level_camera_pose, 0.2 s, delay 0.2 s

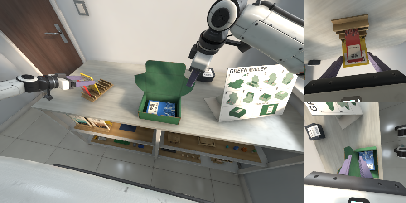R 178 287 373, 5 96 28, -49 26 -83, 30. L -428 409 542, 41 50 76, -88 0 47, 99. Base. Head 11 49. Camera 1312, 0 75 66, 100 0 0
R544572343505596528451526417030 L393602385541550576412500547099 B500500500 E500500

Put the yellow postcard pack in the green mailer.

L398590383541550576412500547089
